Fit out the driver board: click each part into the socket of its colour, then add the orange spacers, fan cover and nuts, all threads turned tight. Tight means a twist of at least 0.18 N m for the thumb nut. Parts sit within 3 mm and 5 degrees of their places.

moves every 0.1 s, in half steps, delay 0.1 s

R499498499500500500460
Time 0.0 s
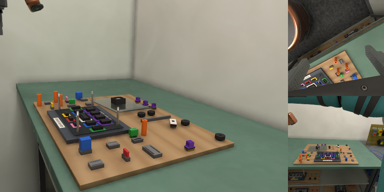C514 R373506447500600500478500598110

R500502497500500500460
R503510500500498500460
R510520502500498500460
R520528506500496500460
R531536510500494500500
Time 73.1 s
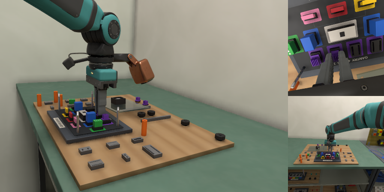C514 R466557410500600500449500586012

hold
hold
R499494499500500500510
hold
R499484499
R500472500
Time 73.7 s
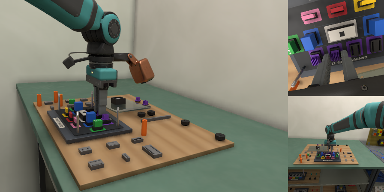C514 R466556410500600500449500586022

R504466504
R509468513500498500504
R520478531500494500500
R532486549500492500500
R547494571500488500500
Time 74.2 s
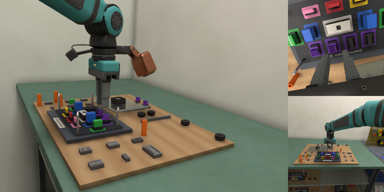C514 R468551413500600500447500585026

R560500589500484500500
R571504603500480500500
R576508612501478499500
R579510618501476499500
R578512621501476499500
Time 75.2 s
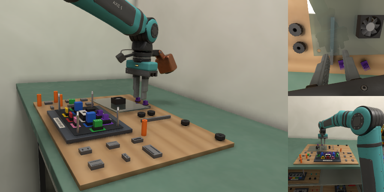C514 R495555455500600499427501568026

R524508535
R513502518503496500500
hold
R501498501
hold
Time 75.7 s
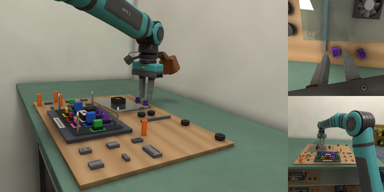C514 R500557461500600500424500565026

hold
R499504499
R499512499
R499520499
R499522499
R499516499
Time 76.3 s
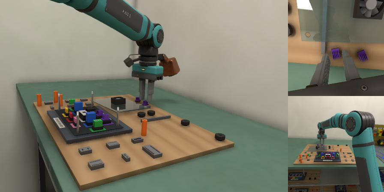C514 R500559461500600500424500565026

R499510499
hold
hold
hold
R497496497500502500475
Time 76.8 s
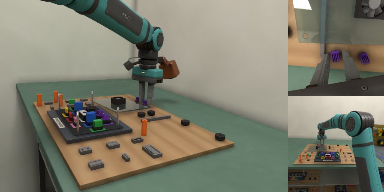C514 R500561461500600500424500565026

hold
hold
hold
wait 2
R500480497
R499464496
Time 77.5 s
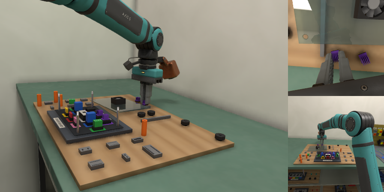C514 R499561461500600500425500566012

R492454491
R482456481500502500500
R465464462500506500500
R446470441500512500500
R424476418500516500500
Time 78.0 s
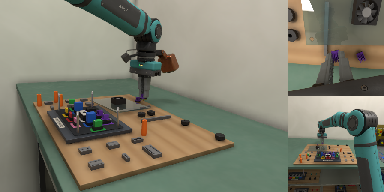C514 R497554458500600500426500567012

R409482401500520500500
R400488391500524500500
R397492388500528500500
R396496387500528500500
R398498390500526500500
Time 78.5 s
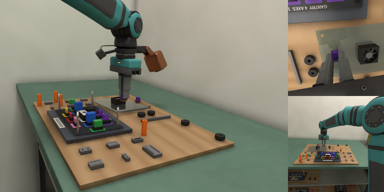C514 R478552439500600500437500578012

R407502398500520500500
R419504412499516501500
R439506434499512501500
R458508454
R477506475500504500500
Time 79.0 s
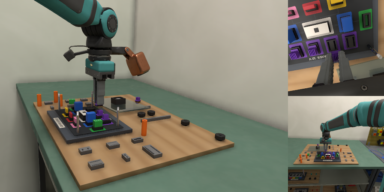C514 R462553421500600500448500585012

hold
hold
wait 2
R500500497
R502504496
R502508496
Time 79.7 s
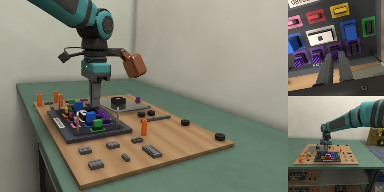C514 R460554419500600500449500586012

R500512497
R499516499
R500520497
R500524497
R500532497
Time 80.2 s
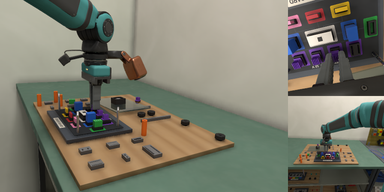C514 R460555419500600501449499586012

R500538497
R500540497
R497532497
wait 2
R499512496
R499496496
R499492496
hold
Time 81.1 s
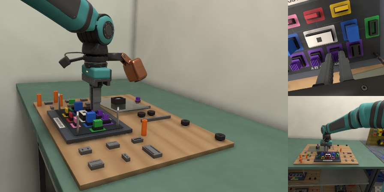C514 R460557419500600501449499586012

hold
hold
R497494497499500499510
R497492497
R497480497
R500468500
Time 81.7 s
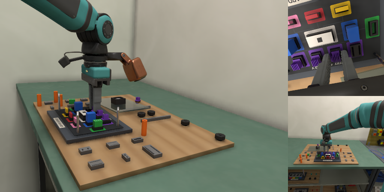C514 R460556419500600500449500586022

R504462504
R509464516500496500504
R520474533500492500500
R532482555500486500500
R546490577500480500500
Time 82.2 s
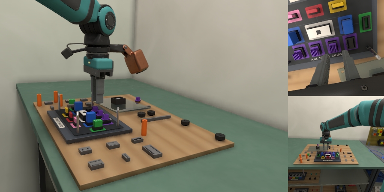C514 R462550422501600500447500585026

R557496597500476500500
R565500612500470500500
R570506620500464500500
R573508623500460500500
R573512623501460501500
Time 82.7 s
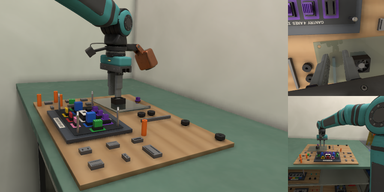C514 R474551442500600499431501573026

R570514620501462501500
R569516616503468500500
R559516603501472499500
R550516584501478499500
R534516561501484499500
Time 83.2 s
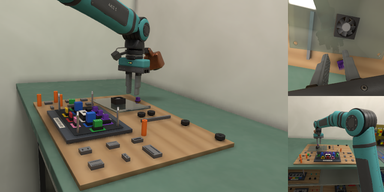C514 R488554466500600499416500554026

R522514539
R510508520500496500500
R505502509500498500500
hold
hold
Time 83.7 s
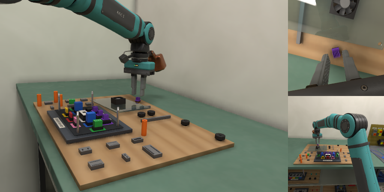C514 R492557473500600499413500549026

hold
R499504499
R499512499
R499520499
R499522499
R499516499
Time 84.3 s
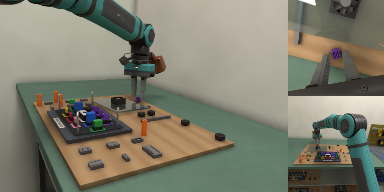C514 R492559473500600499413500549026

R499510499
hold
hold
hold
R499496499501500499475
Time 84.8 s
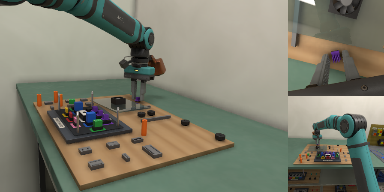C514 R492561473500600499413500549026

hold
hold
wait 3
R500486497
R499476496
R493460490500502500500
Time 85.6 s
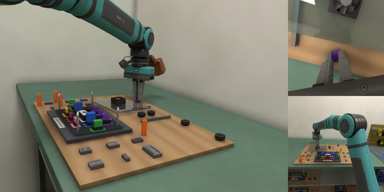C514 R492561473500600500413500549012

R485452481500504500500
R470442465500510500500
R456438446500516500500
R437436422500522500500
R422438403500528500500
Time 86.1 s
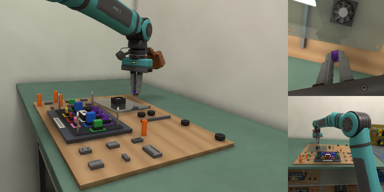C514 R489552469500600500415500553012

R413442390500534500500
R409446386500540500500
R407456384500542500500
R407468387499542501500
R411486392499536501500
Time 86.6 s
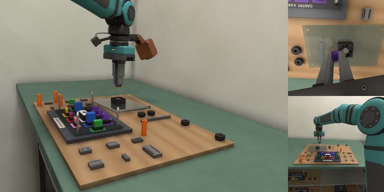C514 R473542449501600500430500571012

R418504399499532501500
R433532415500524500500
R448554434500518500500
R466568458500512500500
R481570477
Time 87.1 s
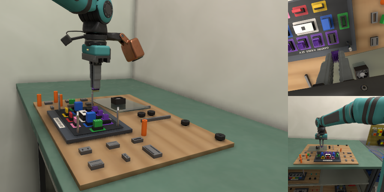C514 R457544430500600500447500585012

R491548490
hold
R497506497
hold
hold
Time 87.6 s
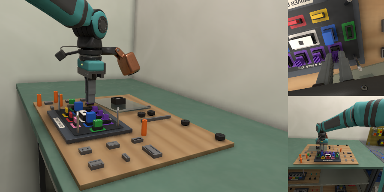C514 R455553427500600500449500586012

hold
R501502499
R501506499
R501510499
R499512499
R499516499
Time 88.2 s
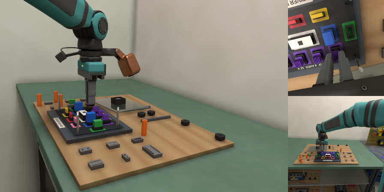C514 R455554427500600500449500586012

R499520499
R499526499
R499532499
R499536499
R499536499
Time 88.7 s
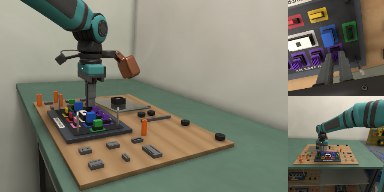C514 R455556427501600500449500586012

R500532497
hold
hold
R499512499
R499496499
R499494499
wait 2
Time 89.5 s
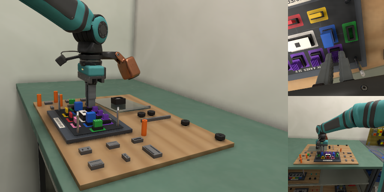C514 R455557427500600500449500586012

hold
R500494497500500500510
R500492497
R499474499
R496452498
R493432504
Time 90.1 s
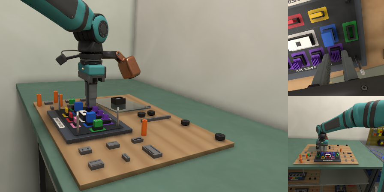C514 R455556427500600500449500586022

R487422509500504500505
R478436526501510501500
R464454541501514501500
R448482562500520500500
R435502577500524500500
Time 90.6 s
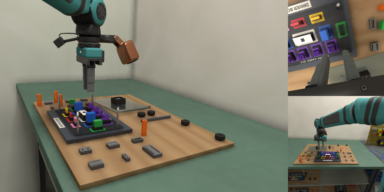C514 R453544431500600500453500588027

R427524586500530500500
R424538589500530500500
R432548579500528500500
R442552567500522500500
R458550546501516501500
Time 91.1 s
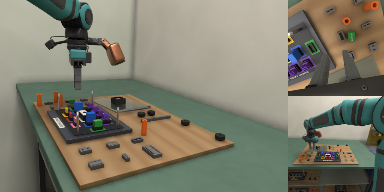C514 R439548447500600499470501595027

R470544530501510501500
R484528515
R491514505
hold
hold
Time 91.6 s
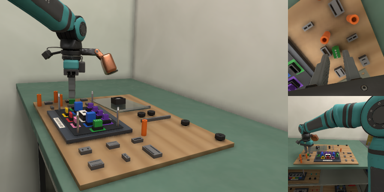C514 R433556454500600499477500597027

hold
R499504499
R499514499
R499522499
R499524499
R499518496
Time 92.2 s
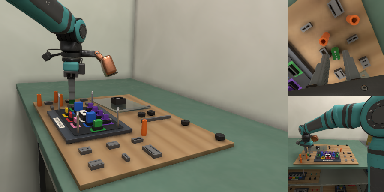C514 R433558454500600500477500597027

R499512499501500499500
hold
R499500499
hold
R500498497500500500474
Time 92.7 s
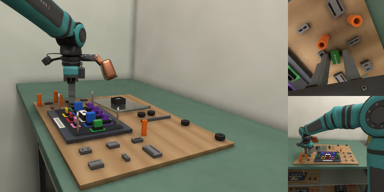C514 R433561454500600500477500597027

hold
R499496499
hold
hold
hold
R499484499
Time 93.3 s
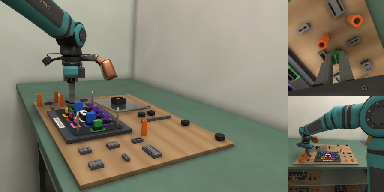C514 R433561454500600500477500597013

R499472496
R502462490500498500500
R506462480500494500500
R514466462500486500500
R521472443500480500500
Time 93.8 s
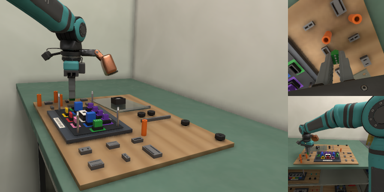C514 R434556453500600500476500597013

R529476422500472500500
R535482408500468500500
R535488408500468500500
R532494416500470500500
R524500437500478500500
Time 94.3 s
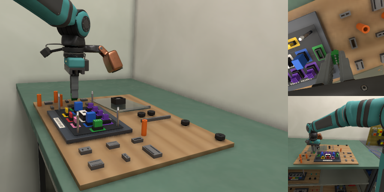C514 R440553437499600500457500590013

R516504458499484499500
R508504476
hold
hold
hold
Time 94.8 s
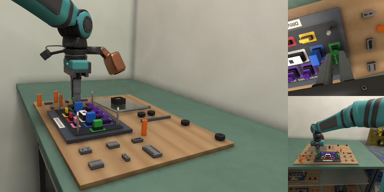C514 R443554431500600500449500586013

hold
R499502496
R499506496
R499510496
R499512499
R499516499
R499520499503498500500
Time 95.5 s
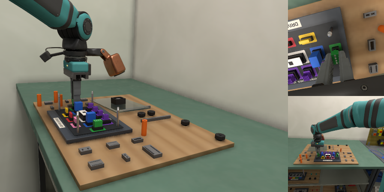C514 R443555430500600499449500586013

R499524499
R499526496
R499528496500500500500
R499532496
hold
hold
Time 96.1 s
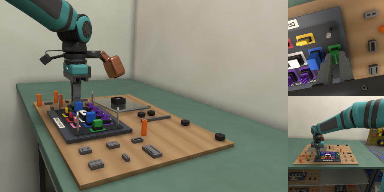C514 R443557431500600501449499586013

hold
R499514496
R499498496
R499494496
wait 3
R499494496500500500511
hold
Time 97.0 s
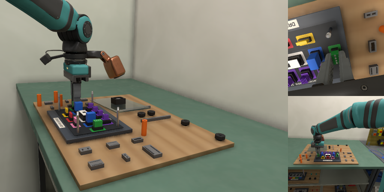C514 R443557431500600500449500586013

R499480496
R497470500
R493462507
R485464514500502500503
R470474530500504500500
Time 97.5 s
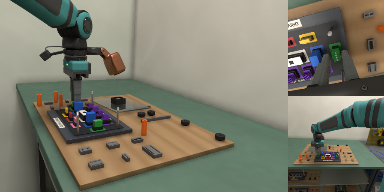C514 R443553430500600500449499586024

R456482546500506500500
R438488568500510500500
R423494585500512500500
R414498595500514500500
R411502598500514500500
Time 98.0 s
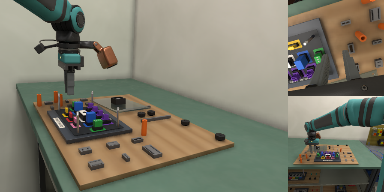C514 R434550441500600500453500588027

R418502589500512500500
R430502575501510501500
R450504555501508501500
R466504537
hold
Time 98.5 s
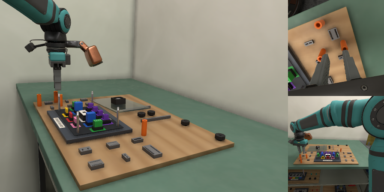C514 R419551458500600500461500592027

R490500507
hold
hold
hold
R499506499
R500516500
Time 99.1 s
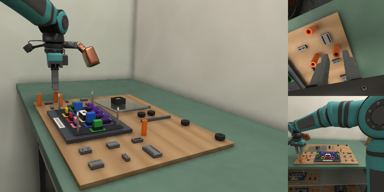C514 R416552460500600500462500592027

R500526500
R499530499
R499524499
R499516499
R499508499
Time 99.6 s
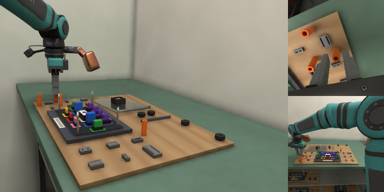C514 R417556461500600500462500592027

hold
hold
R499498499500500500482
hold
hold
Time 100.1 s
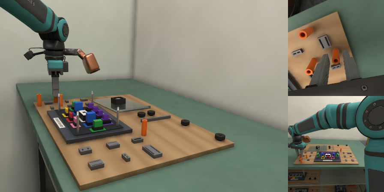C514 R417558461500600500462500592022

hold
hold
R499498499500500500496
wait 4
R499474496
R500450497
R507424490
